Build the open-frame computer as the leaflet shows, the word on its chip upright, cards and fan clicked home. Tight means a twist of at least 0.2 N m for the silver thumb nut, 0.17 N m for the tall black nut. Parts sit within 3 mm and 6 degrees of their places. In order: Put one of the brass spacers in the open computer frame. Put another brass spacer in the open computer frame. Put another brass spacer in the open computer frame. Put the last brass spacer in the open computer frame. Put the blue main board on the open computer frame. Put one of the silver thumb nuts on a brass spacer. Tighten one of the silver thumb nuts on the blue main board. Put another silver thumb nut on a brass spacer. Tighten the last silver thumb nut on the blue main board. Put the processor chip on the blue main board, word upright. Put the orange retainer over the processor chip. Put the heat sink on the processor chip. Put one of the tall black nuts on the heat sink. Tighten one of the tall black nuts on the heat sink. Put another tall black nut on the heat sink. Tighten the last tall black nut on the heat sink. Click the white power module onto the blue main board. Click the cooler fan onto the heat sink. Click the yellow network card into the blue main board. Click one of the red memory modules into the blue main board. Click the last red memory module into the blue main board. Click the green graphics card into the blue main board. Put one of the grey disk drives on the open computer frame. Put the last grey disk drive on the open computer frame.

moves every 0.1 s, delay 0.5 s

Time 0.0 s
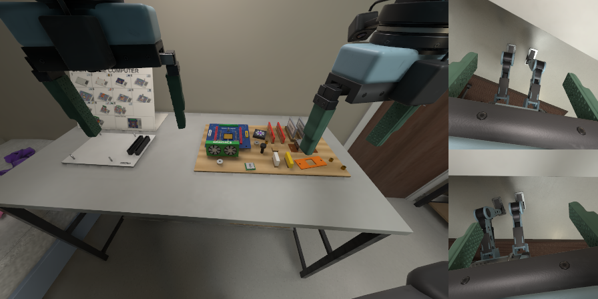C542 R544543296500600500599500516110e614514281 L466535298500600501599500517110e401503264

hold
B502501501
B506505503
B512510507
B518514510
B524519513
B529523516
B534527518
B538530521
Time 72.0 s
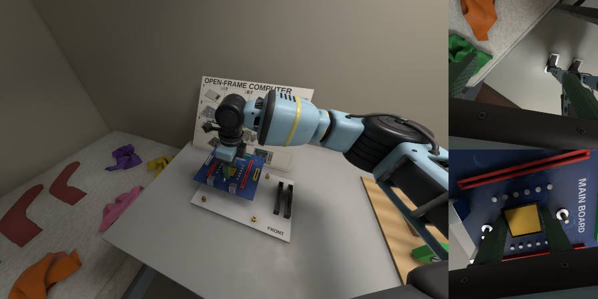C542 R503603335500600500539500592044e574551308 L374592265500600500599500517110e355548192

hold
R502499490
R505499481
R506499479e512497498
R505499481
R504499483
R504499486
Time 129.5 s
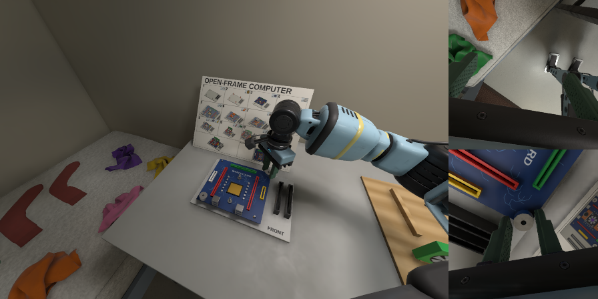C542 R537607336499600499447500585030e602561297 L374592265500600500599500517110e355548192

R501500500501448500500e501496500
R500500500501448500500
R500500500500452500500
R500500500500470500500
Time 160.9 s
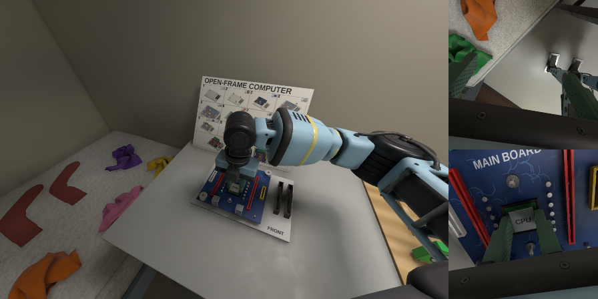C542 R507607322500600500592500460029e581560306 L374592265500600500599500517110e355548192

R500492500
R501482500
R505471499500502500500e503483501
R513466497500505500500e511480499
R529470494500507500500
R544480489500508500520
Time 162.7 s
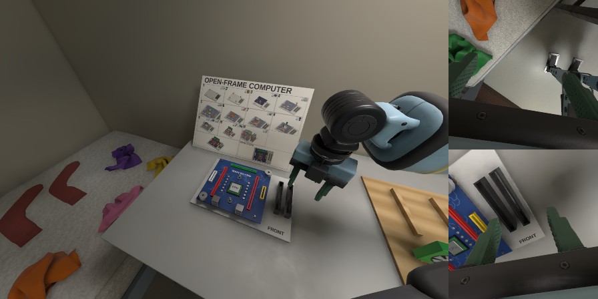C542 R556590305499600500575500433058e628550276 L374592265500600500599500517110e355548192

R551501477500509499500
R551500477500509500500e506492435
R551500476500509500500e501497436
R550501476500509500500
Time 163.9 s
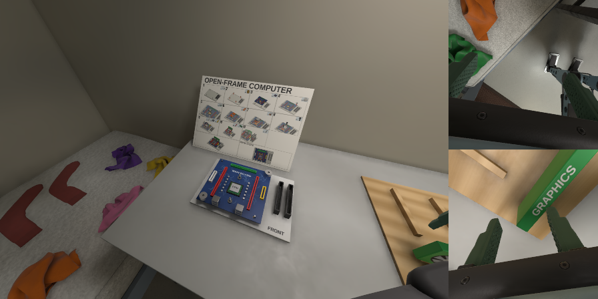C542 R622591274500600500542500409058e640543198 L374592265500600500599500517110e355548192

R549502475500509499500e493501487
R549501474500509499500e495501491
R549501474500509499500
R549502474500509499500
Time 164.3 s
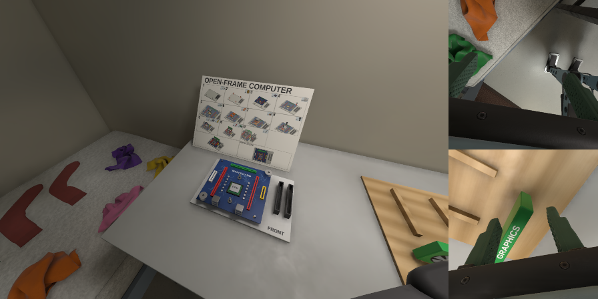C542 R644592263500600500529500404058e635543186 L374592265500600500599500517110e355548192

R549503474500509499500
R547505475500509500500
R541509478499509500500e505505509
R535514482499509499500
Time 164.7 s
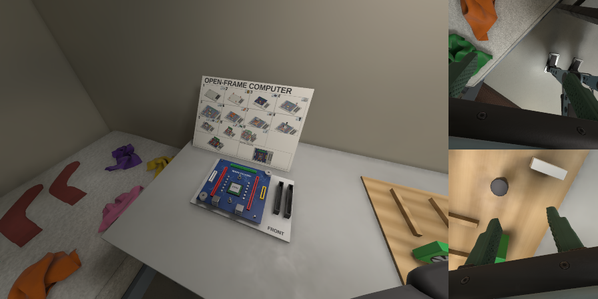C542 R665592251499600500515500401058e633543183 L374592265500600500599500517110e355548192

R524519488500509499500
R515521493500508499500
R506517498500505499500
R502512500
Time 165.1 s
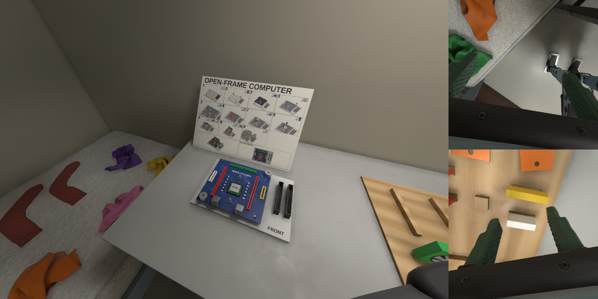C542 R686594240499600500501500400058e634543185 L374592265500600500599500517110e355548192

R500507500
R500504500
hold
hold
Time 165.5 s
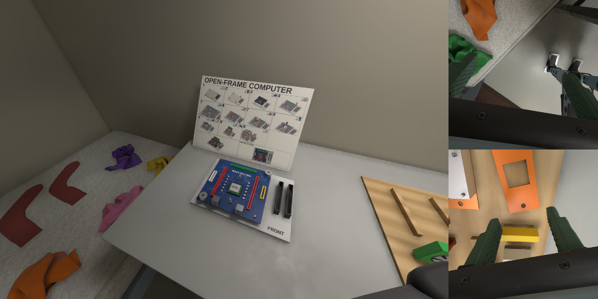C542 R695602235500600500489500401058e636546187 L374592265500600500599500517110e355548192

hold
R500505501
R500510501
R500513501
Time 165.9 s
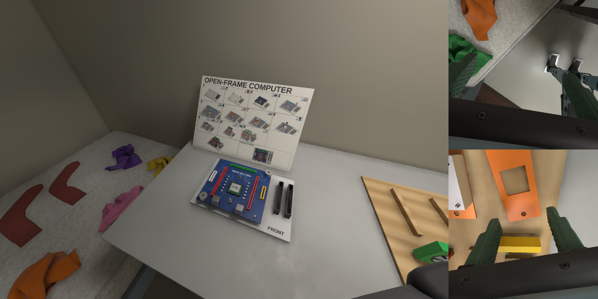C542 R696605235500600500488500401058e636547187 L374592265500600500599500517110e355548192

R500514500
R500513500
R500510500
R500505500
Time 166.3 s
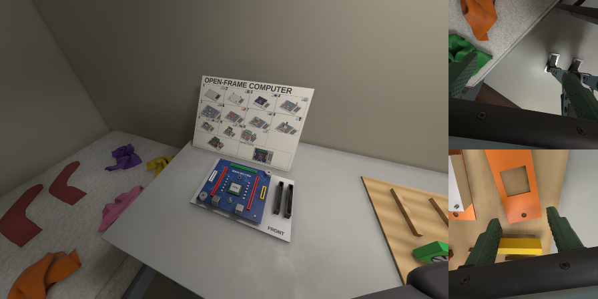C542 R696607235500600500488500401058e636548187 L374592265500600500599500517110e355548192

hold
R500500500500500500486
hold
hold
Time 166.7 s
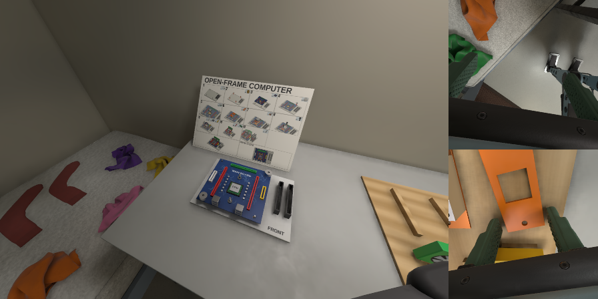C542 R695613235500600500488500401058e636549188 L374592265500600500599500517110e355548192

hold
R500500500500500500494
hold
hold
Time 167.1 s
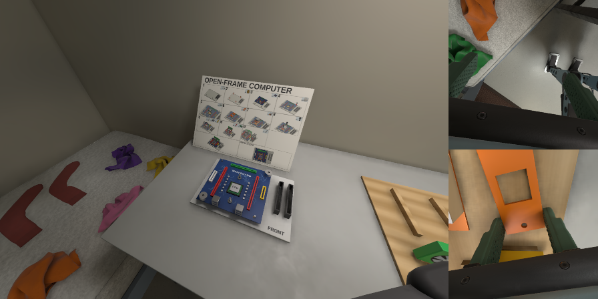C542 R695613235500600500488500401049e636550188 L374592265500600500599500517110e355548192

R500491500
R500481500
R499470500500499500500
R497463504500498500500e500489500
R486466517500495501500
R475473530500492501500
R467484538499491500500
R463493541500492500500
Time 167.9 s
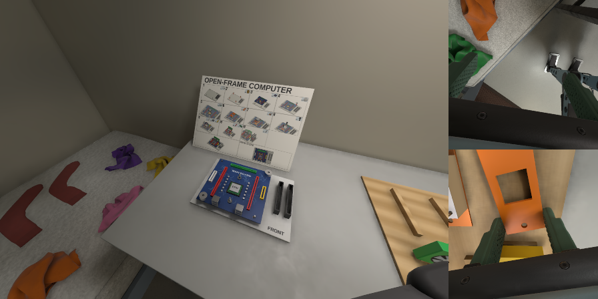C542 R695607235500600500488500401049e636546187 L374592265500600500599500517110e355548192

R461497541500492500500e504502509
R461498539500491501500
R460499538500491501500
R458500538500491500500
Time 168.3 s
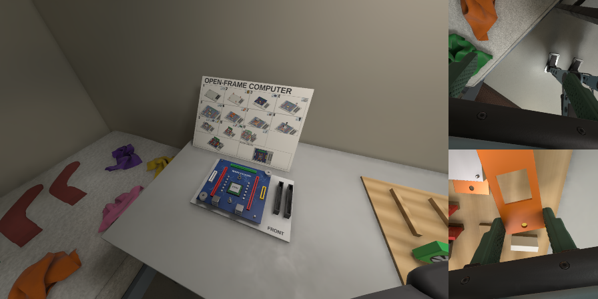C542 R688594244500600500497500400049e636543189 L374592265500600500599500517110e355548192

R457499536501491500500e507502518
R457499535501491501500e508505523
R456499533500492501500
R454500532500492500500
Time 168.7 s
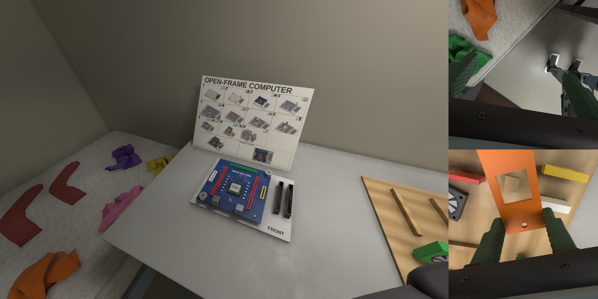C542 R671592262500600499510499401049e639542194 L374592265500600500599500517110e355548192

R453499530500491500500
R453499529500491500500
R452499528500491501500e505506535
R451500526500491501500e503506538
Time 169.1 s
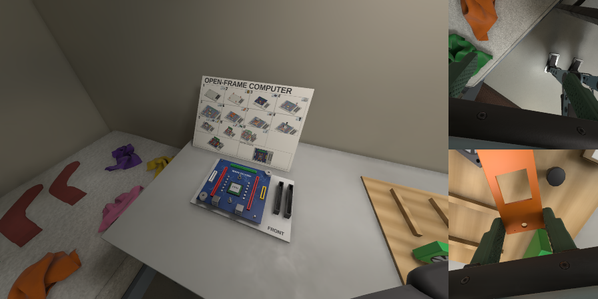C542 R652592278500600500524500403049e642543204 L374592265500600500599500517110e355548192

R449500524500492500500e502505538
R449499522500492500500e499504541
R448498521501491501500e496505544
R447500519500491501500
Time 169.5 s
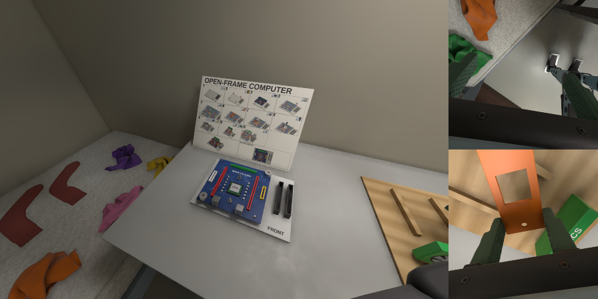C542 R632592291501600500536499407049e645544218 L374592265500600500599500517110e355548192

R447500517500491500500
R447500515500491500500
R446499513500491500500
R446499512500492500500e479503548
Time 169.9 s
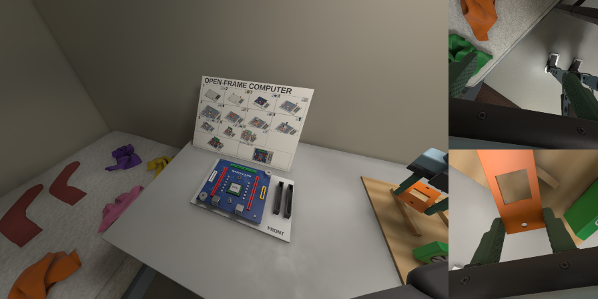C542 R610591301500600500548500412049e644546237 L374592265500600500599500517110e355548192

R445500510500492501500e476502546
R445500508500491501500e472503545
R445500506500491500500e467503545
R445499505501491500500
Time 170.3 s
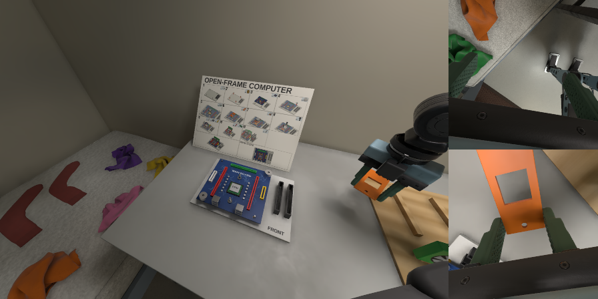C542 R587591309500600500559499420049e638549258 L374592265500600500599500517110e355548192

R444500503501491500500
R444500501500492501500
R445500500500492501500
R445500498500491500500e453499530
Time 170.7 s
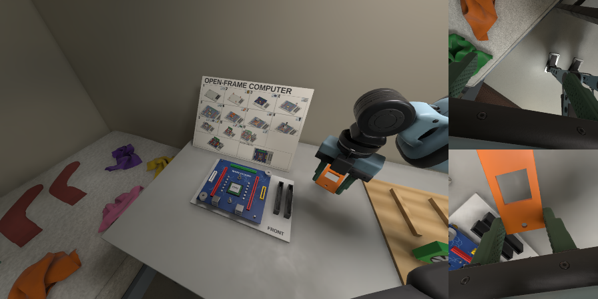C542 R563591313500600499570500428049e626550279 L374592265500600500599500517110e355548192

R445500497500491500500e453497526
R446502496500491501500e451499522
R452506495500491501500e457502516
R459511495501492500500
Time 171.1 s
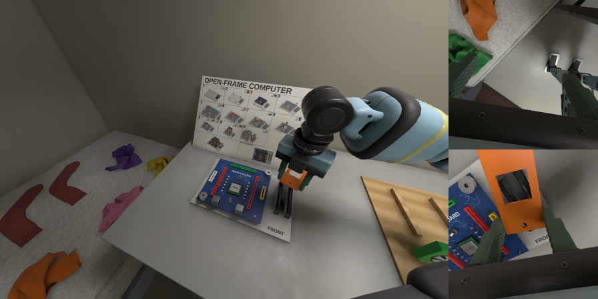C542 R538591314500600500578500437049e608552295 L374592265500600500599500517110e355548192

R470515496501492500500
R481519497500492500500
R491516499500494501500
R497512500
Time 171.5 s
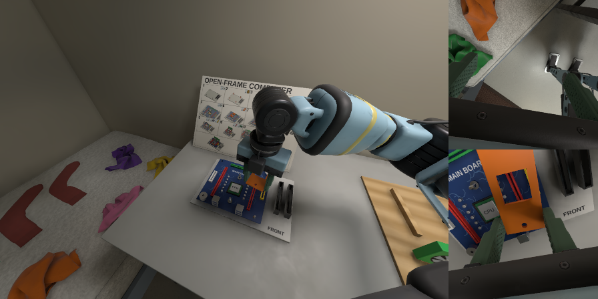C542 R515592313500600499586500449049e587551305 L374592265500600500599500517110e355548192

R501507500
R501503500500500500500
R500501500
R500501500
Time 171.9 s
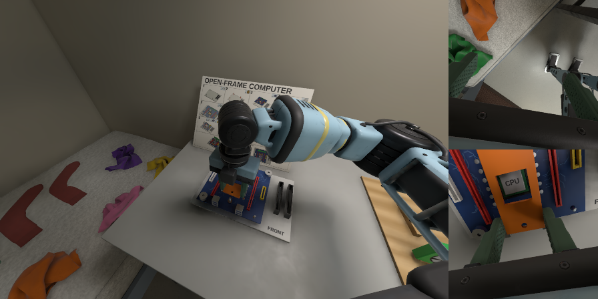C542 R503599312501600500591499460049e578555307 L374592265500600500599500517110e355548192

hold
hold
hold
R500501500
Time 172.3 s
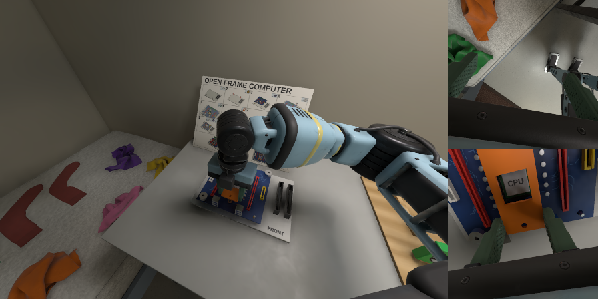C542 R503601312500600500592500461049e578556307 L374592265500600500599500517110e355548192

R500502500
R500503500
R500504500
R500504500
R500505501
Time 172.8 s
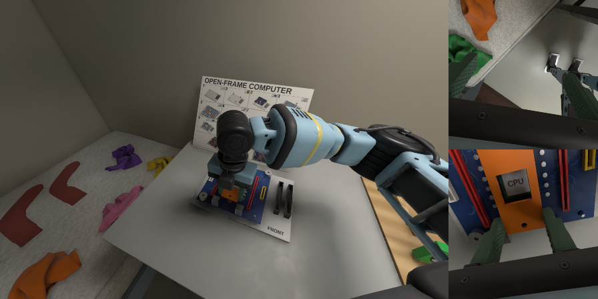C542 R503602312500600500592500461049e578556307 L374592265500600500599500517110e355548192

R500506501
R500507500
R500507500
R500506500500499500500
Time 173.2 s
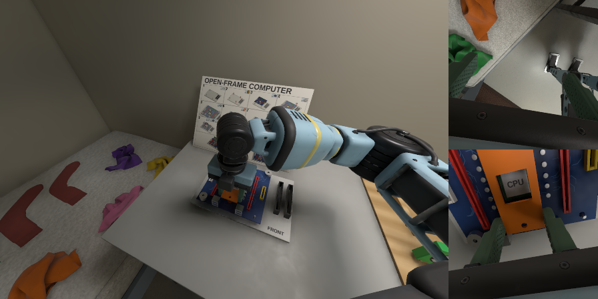C542 R503604312500600500592500461049e578557307 L374592265500600500599500517110e355548192

R500505500
R500503500
hold
R500501500
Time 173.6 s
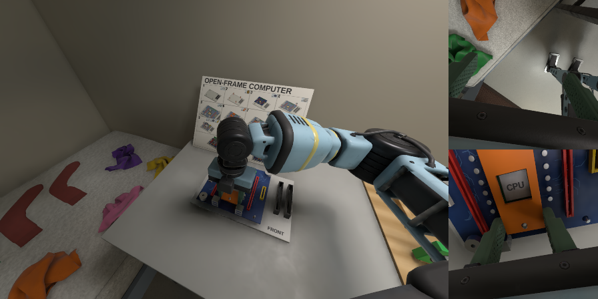C542 R503606312500600500592500461049e579559307 L374592265500600500599500517110e355548192

hold
hold
R500501500500500500510
R500501500500500500509
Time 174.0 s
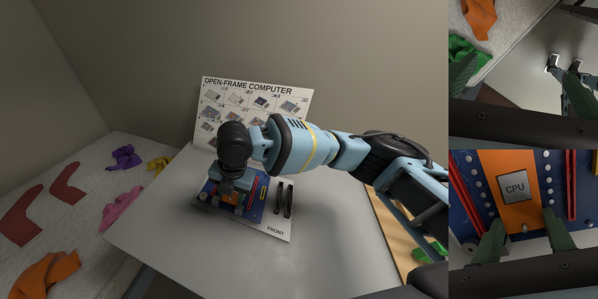C542 R503608312500600500592500461049e579560307 L374592265500600500599500517110e355548192

hold
hold
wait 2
R500491500
R501482500
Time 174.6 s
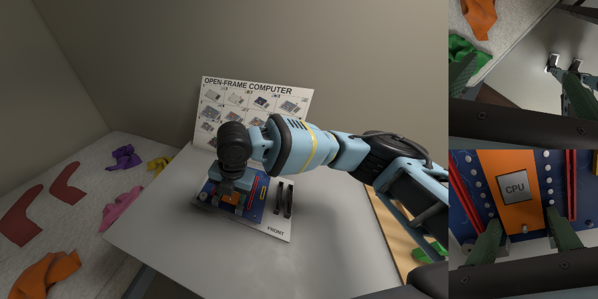C542 R503608312500600500592500461058e579560307 L374592265500600500599500517110e355548192

R506473499500497500500
R515469497500494500500e512481499
R530474494500492500500e529484494
R546483492499490500506e543491487
R553491490499489500500
R555496490500489500500
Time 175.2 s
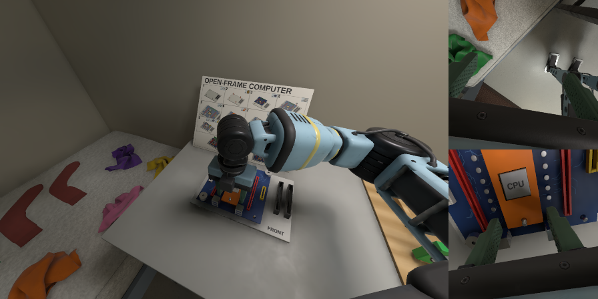C542 R504601312500600500593500463058e580556307 L374592265500600500599500517110e355548192

R555499490500489500500
R554498490500489500500
R554498489499489499500
R554499489499489499500
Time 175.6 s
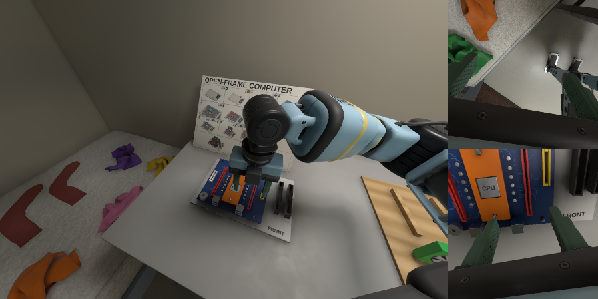C542 R521592308500600500597500477064e596551301 L374592265500600500599500517110e355548192

R554499489500489500500
R554498489500489500500
R554498489500489499500
R554499489500489499500
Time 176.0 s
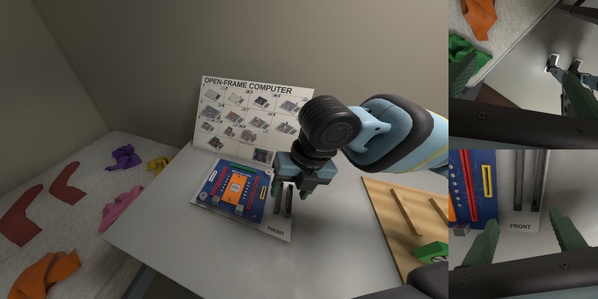C542 R545592304500600500600500493064e618552287 L374592265500600500599500517110e355548192

R554498489500489500500
R554498488500489500500
R554498488500489499500
R554498488500489499500e508493446
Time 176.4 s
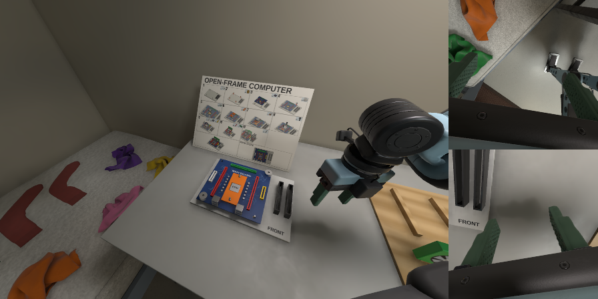C542 R569591298500600500599500510064e636550264 L374592265500600500599500517110e355548192

R554499488500489500500e503498451
R554499488500489500500
R554499487500489499500
R553498487500489499500
